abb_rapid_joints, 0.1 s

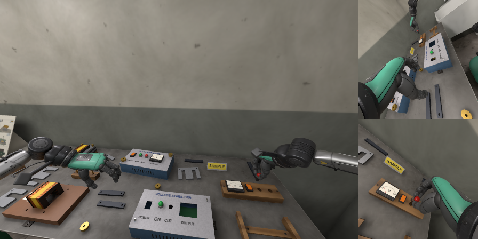R joints 112 65 -118 108 -117 51 -125, 543 -276 135, 1 0 -100, 100 -1 1, 13, tips 15 32 124, 23 59 125, 6 61 125, -9 40 58, -21 40 52. L joints 0 72 9 103 118 -73 -64, 417 327 160, 9 -22 -97, -32 92 -24, 66, tips 15 -6 125, 24 -87 125, 6 -87 125, -10 -40 66, -21 -39 59. Torso joints 299. Base. Camera 126 11 542, 92 11 -38, 12 -99 -1
T_ROB_R: MoveAbsJ [112.2,65.0,-118.0,107.6,-116.7,51.1,-125.1], vmax, fine, tool0;
T_ROB_R: g_MoveTo 12.8;
T_ROB_R: Set_thumb [14.9,31.8,124.4];
T_ROB_R: Set_index [23.1,58.6,124.6];
T_ROB_R: Set_middle [6.0,60.6,125.2];
T_ROB_R: Set_ring [-9.4,40.5,57.7];
T_ROB_R: Set_little [-21.1,40.3,52.4];
T_ROB_L: MoveAbsJ [0.4,72.3,8.8,103.3,118.4,-72.9,-64.2], vmax, fine, tool0;
T_ROB_L: g_MoveTo 66.2;
T_ROB_L: Set_thumb [15.2,-6.0,124.6];
T_ROB_L: Set_index [23.7,-87.1,125.3];
T_ROB_L: Set_middle [6.4,-87.4,125.2];
T_ROB_L: Set_ring [-9.9,-40.3,66.3];
T_ROB_L: Set_little [-21.1,-39.1,59.4];
Set_torso [298.5];
Set_base [0.0,0.0,0.0];

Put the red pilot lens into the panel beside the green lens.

T_ROB_R: MoveAbsJ [113.1,60.3,-118.3,113.7,-120.6,55.6,-114.1], vmax, fine, tool0;
T_ROB_R: g_MoveTo 0.0;
T_ROB_R: Set_thumb [15.9,47.1,119.5];
T_ROB_R: Set_index [22.2,53.8,123.0];
T_ROB_R: Set_middle [5.5,53.4,122.5];
T_ROB_R: Set_ring [-9.9,41.4,56.5];
T_ROB_R: Set_little [-21.1,40.7,51.6];
T_ROB_L: MoveAbsJ [0.6,72.3,8.6,103.2,118.4,-72.9,-64.2], vmax, fine, tool0;
T_ROB_L: g_MoveTo 66.5;
T_ROB_L: Set_thumb [15.3,-6.0,124.6];
T_ROB_L: Set_index [23.6,-87.3,125.3];
T_ROB_L: Set_middle [6.4,-87.5,125.2];
T_ROB_L: Set_ring [-10.0,-40.4,66.0];
T_ROB_L: Set_little [-20.8,-39.0,59.4];
Set_base [0.2,0.0,0.0];
